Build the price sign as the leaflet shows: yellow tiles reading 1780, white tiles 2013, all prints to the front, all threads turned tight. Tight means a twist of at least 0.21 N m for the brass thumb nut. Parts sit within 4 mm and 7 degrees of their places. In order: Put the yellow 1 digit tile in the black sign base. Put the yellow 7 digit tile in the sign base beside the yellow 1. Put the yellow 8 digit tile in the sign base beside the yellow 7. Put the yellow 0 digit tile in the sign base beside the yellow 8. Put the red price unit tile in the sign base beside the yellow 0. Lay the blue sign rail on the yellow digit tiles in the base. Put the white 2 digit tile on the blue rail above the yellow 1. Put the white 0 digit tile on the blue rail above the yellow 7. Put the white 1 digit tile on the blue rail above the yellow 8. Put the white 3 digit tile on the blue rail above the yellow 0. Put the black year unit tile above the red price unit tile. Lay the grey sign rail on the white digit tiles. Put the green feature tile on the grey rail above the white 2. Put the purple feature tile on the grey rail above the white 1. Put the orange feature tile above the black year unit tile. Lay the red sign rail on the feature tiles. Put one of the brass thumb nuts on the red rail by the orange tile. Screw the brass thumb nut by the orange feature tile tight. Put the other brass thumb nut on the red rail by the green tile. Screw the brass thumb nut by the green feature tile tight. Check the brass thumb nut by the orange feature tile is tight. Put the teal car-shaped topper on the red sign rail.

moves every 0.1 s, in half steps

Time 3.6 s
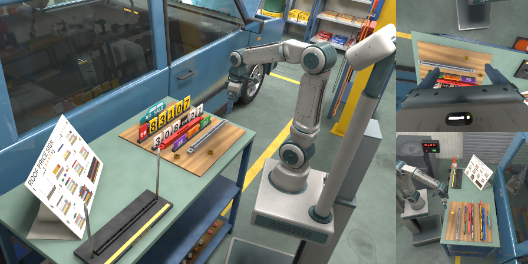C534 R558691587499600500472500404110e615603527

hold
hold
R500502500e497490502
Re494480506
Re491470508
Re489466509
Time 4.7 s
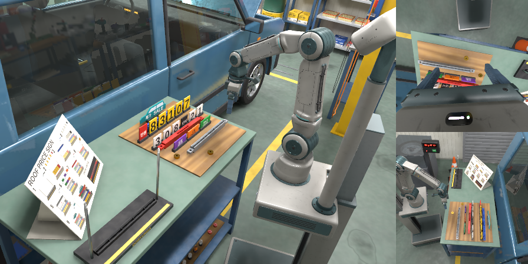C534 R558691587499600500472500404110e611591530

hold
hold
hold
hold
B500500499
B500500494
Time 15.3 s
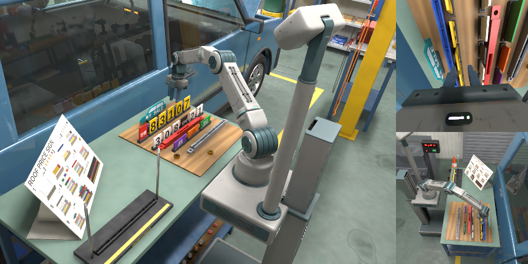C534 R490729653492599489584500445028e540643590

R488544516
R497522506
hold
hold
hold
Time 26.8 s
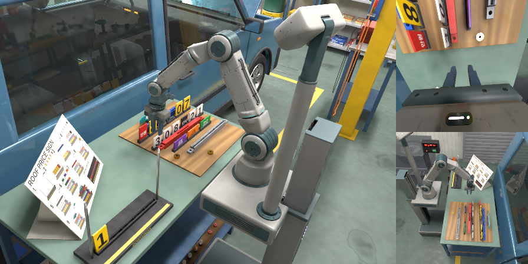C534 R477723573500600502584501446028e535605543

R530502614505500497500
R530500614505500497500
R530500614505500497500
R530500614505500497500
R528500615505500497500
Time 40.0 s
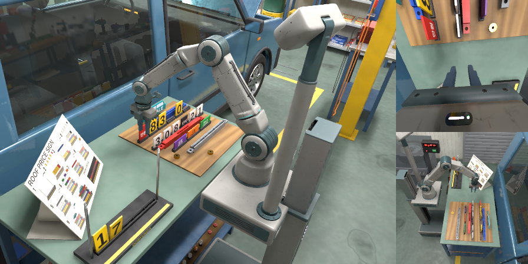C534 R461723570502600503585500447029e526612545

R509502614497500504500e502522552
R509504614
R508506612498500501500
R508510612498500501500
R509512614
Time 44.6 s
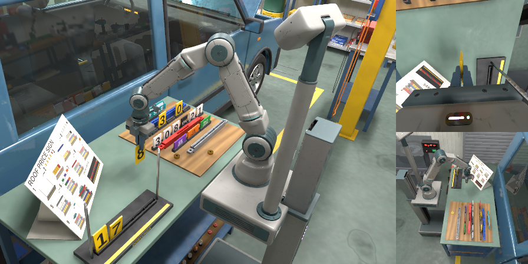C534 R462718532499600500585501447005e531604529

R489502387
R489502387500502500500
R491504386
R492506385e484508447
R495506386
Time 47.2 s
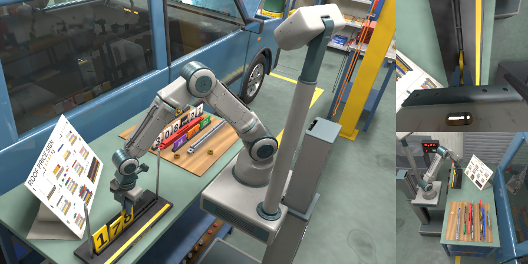C534 R460739465499600500584500446006e513618497

R500510500
R500506500
R500502500
hold
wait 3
R500502500500500500522
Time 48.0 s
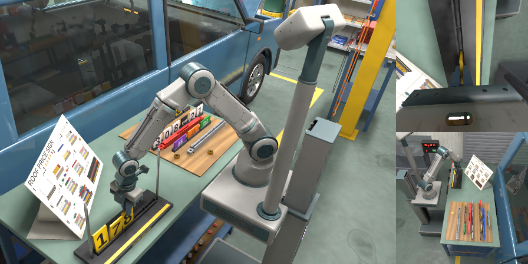C534 R460740465499600500584500446006e512619497

hold
hold
hold
R500490500
R500470500
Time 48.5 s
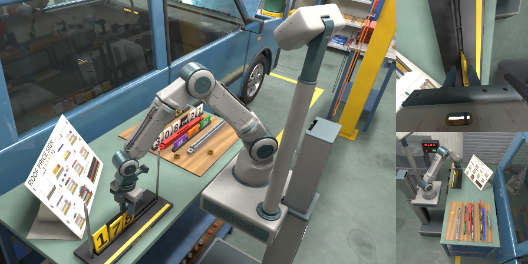C534 R460739464499600500584500446028e512619497

R499446507
R499428526
R497426552
R495440581
R495458601502500499500
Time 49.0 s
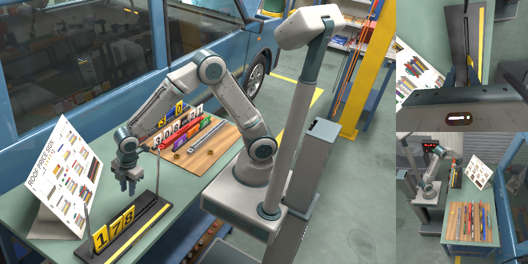C534 R459723477499600500584501446028e521610505

R497476612503500498500
R500486615503500498500
R505494614503500498500
R508498615503500498500
R510500616505500497500
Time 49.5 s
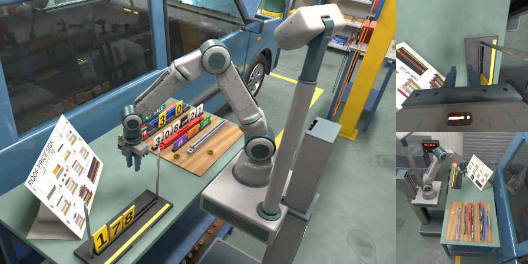C534 R460720507501600503584501446028e526606517

R512500615505500497500
R516500615505500497500
R520500613505500497500
R523502613505500497500
R523502613505500497500
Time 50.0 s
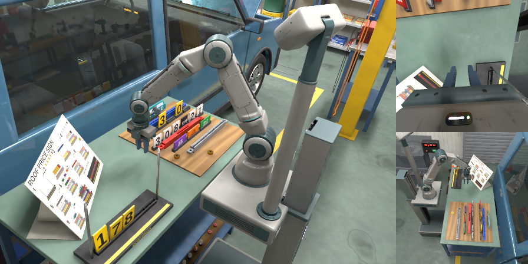C534 R465721536503600507584501446028e529605527

R524502613505500497500
R524502613505500497500
R524502613505500497500
R524502613505500497500e503506533
R526502612505500497500e500508532
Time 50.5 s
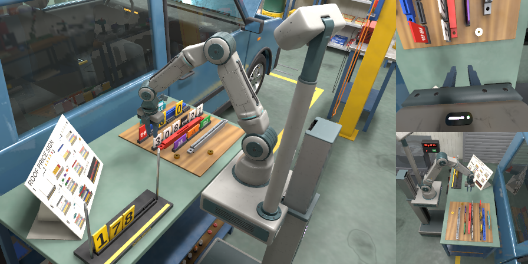C534 R472721566506599511584501446028e531606537

R526502612505500497500
R525504614505500497500
R525502614505500497500
R524502613505500497500
R526502612505500497500
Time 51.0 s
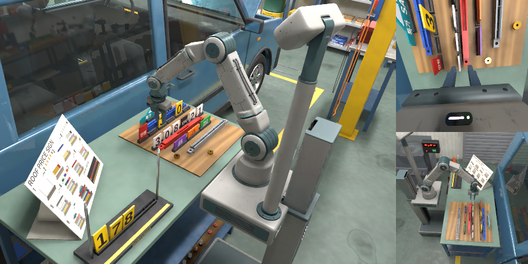C534 R478722592509599515584501446028e532609548

R526504612505500497500
R526502612505500497500
R524502613
R524502613503500498500
R526504612505500497500
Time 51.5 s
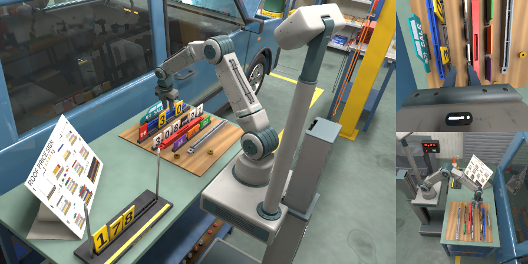C534 R485722621511598518584500446028e532616561

R524504613
R523506611503500498500
R526510612503500498500
R525512610504498500500
R523518606504498500500
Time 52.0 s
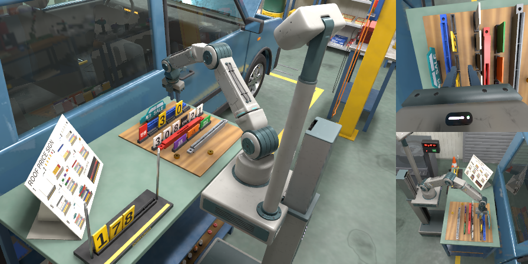C534 R493724653513597521585501447028e533629576

R521530598
R517540580
R511542551
R505534525
R502518508
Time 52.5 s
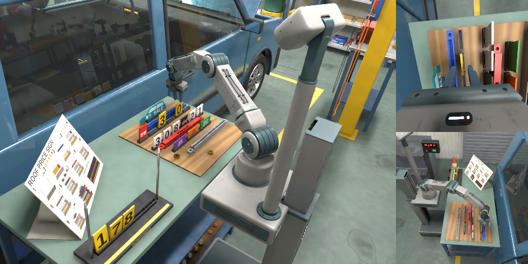C534 R496734668513597522585500447028e533644587

hold
hold
hold
R499526498
R500548500
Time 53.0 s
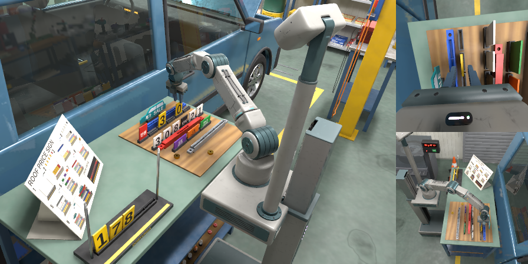C534 R496737668513597522585501447028e533645587

R500548500
R500526500
R501512497
hold
R498502501
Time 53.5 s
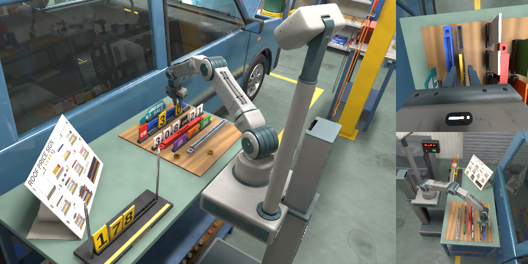C534 R496743668513597522585501447028e532648589

R500500500500500500472
hold
hold
hold
R500496500
R500478500
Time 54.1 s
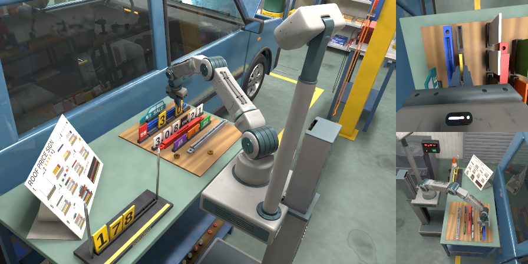C534 R496742668513597522585501447005e532648589

R498456497
R495436475
R489428449
R484436422
R478452404
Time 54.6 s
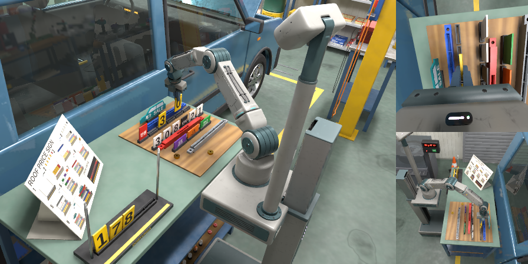C534 R494728659513597523585501447005e533634581

R477468394
R475474390
R475478390
R473482391
R473484391
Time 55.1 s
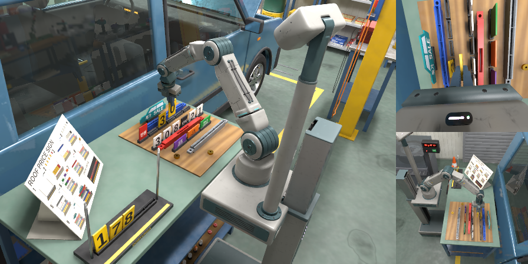C534 R487721631513597523585501447005e532619564

R475486390e490464434
R475488390
R474492388
R476494387
R477498389
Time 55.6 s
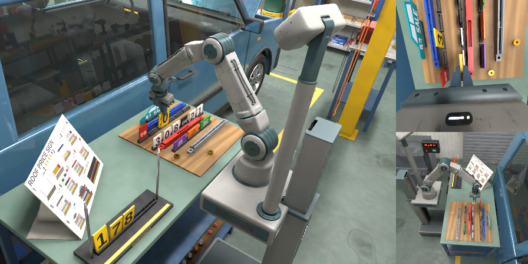C534 R480719602513597522585501447005e531610548

R477500389
R477502389
R477502389500502500500
R477504389
R476504387
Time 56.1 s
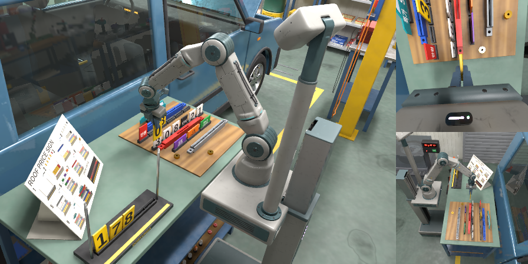C534 R474719573513597522584501446005e529607535

R477504389
R478506388
R478506388
R478506388
R478506388
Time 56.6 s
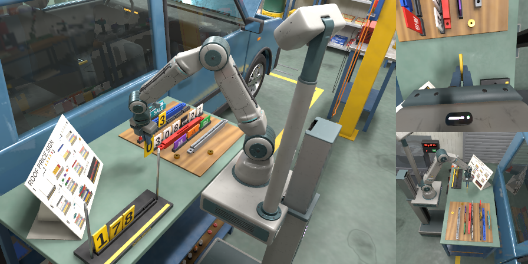C534 R468721547513597522584501446005e526606524

R481506389
R483506388
R487506388
R493508387
R501508387
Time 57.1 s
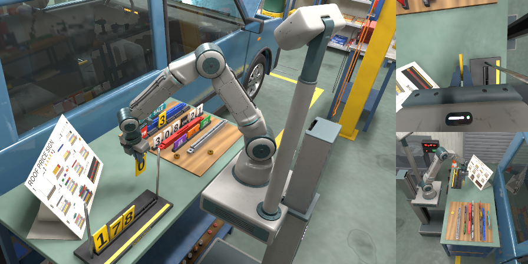C534 R464722517513597522584501446005e521609513

R508510388
R513514389
R516520390
R516528399
R515538413
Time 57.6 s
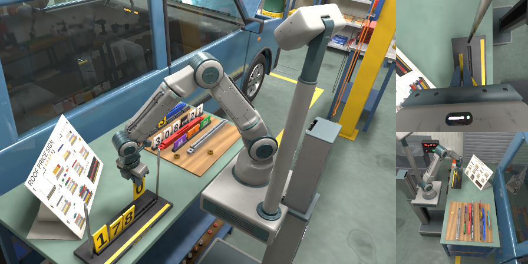C534 R467727486513597522584501446005e518613501

R510542441
R507538468
R503524489
hold
hold
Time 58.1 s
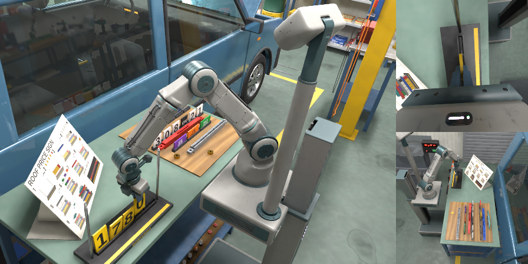C534 R468735477513597522584501446005e515617496

hold
R499500498500500500508
R498504497
R497508495
R498510497
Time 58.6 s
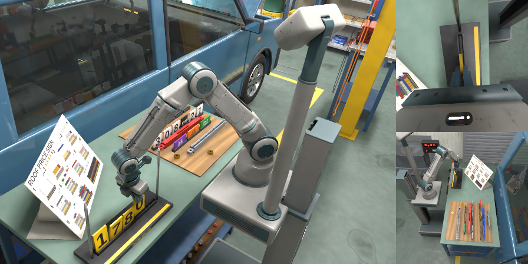C534 R468736476513597522584501446006e514618495

R499510498
R500512500
R500512500
R500512500
R501510502
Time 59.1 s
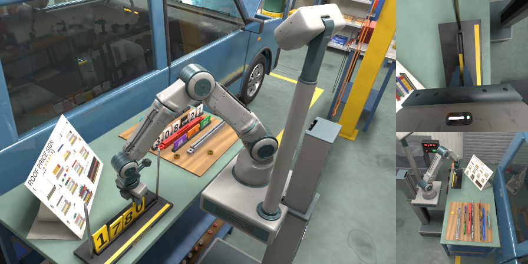C534 R467739476513597522584501446006e512619495

R501512502
hold
R500504500
hold
hold
R500500500498500501523
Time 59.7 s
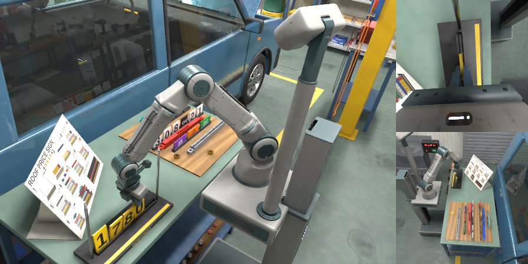C534 R467740476513597522584501446010e512620494

hold
R500500500500500500500
hold
R500494500
R501474502
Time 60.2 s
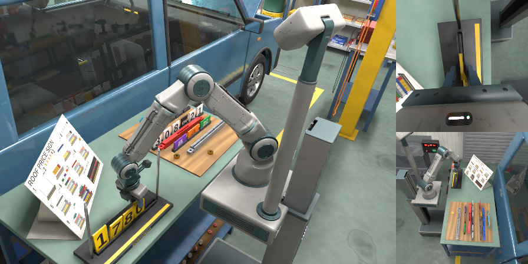C534 R467739476513597521584500446029e512620495

R499452507
R498432524502500499500
R495426549
R492442583503500498500
R489466607505500497500
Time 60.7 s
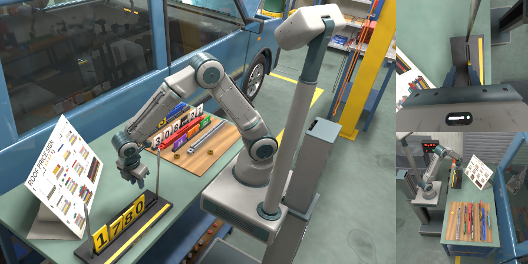C534 R466724489514596523584501446029e519612501

R487484615505500497500
R488490617506500494500
R489494619507500496500
R487498620507500496500e494502531
R488500617507500496500
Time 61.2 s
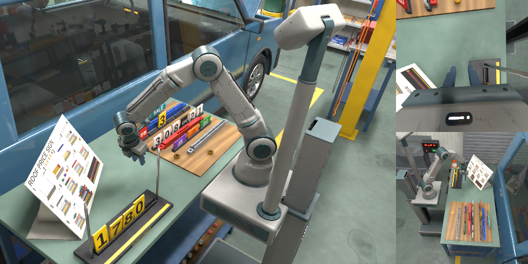C534 R463722520517594528584500446029e520610512

R488500617509500495500
R489500619509500495500
R487500620507500496500
R488500617507500496500
R488500617507500496500
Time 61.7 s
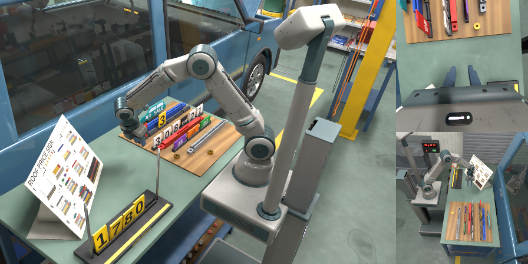C534 R461722550522592534584500446029e516613522

R488502617509498495500
R487504620509500495500
R488506617507500496500
R488506617507500496500
R488508617
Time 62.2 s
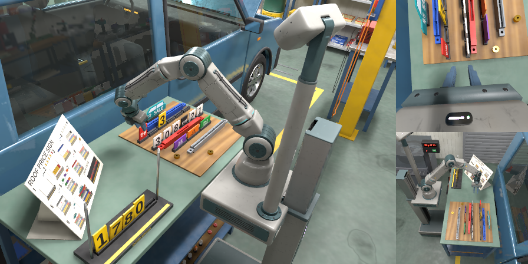C534 R458724581525588539584500446029e511620533

R487516615506500499500
R489528607506500499500
R490538588
R493542557502498499500
R496540530
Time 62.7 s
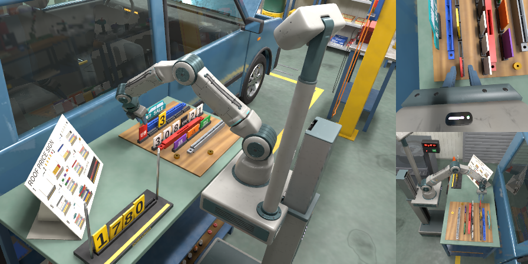C534 R456732603527587542585500447029e506632545

R499524510
R499508503
hold
hold
R499524498
R501548497
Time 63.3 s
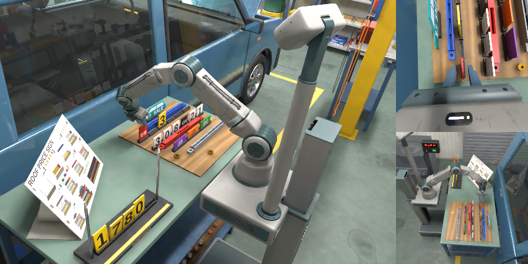C534 R455734604526587542585500447029e504635546

R502548499
R500528500
R501510502
R500506500
hold
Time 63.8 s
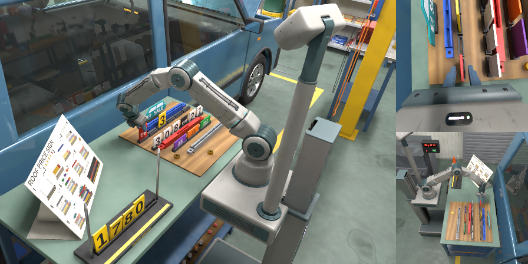C534 R455743604526587542585500447029e502639547

R500500500
R500498500500500500472
hold
hold
hold
R502496499
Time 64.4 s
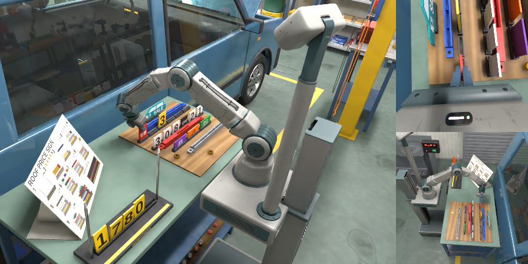C534 R455743604526587542585500447005e502639547

R502478499
R503456496
R503438473
R507432443
R508444413
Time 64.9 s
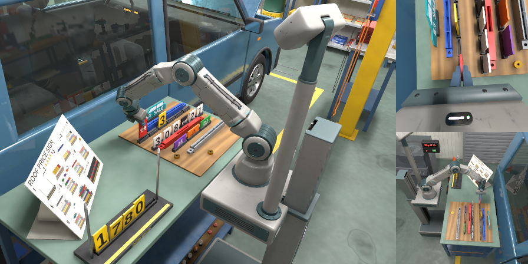C534 R456731598526587542585500447005e506630543

R512464395
R514480386
R514488386
R513492385
R513494385
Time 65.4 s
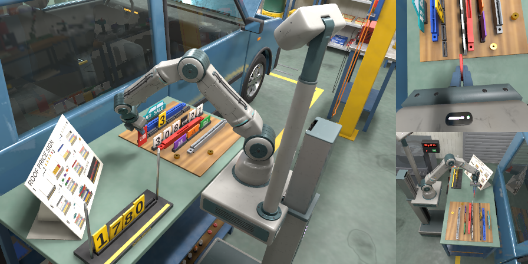C534 R459726569526587542585500447005e510620528

R515494384
R516496385500502500500
R516496385
R514498386
R515500384
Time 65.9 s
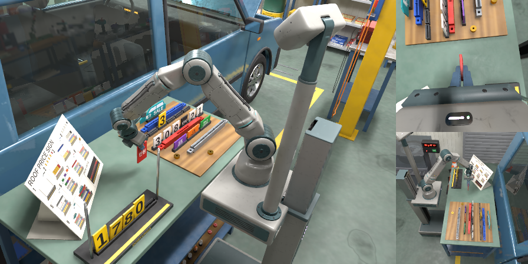C534 R463725539526587542584501446005e513616515

R515500384
R518500384
R521502387
R524508388
R529516392
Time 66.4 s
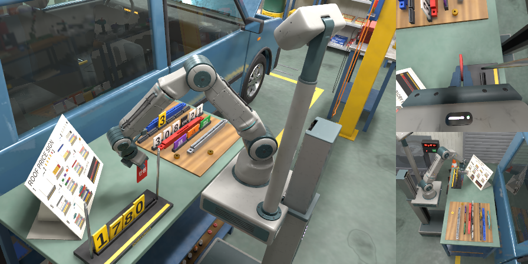C534 R467725509526587542584501446005e514616502

R537526403
R546536419
R542538449
R532532475
R517518493
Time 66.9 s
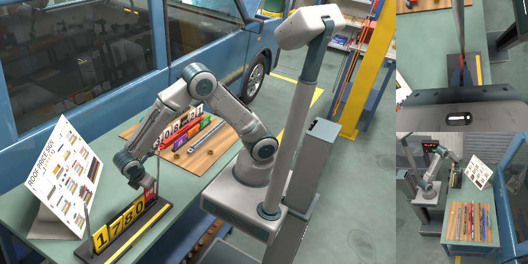C534 R477734492527587542584500446005e514618494

R506506499
hold
hold
R497502499500500500508
R497504495
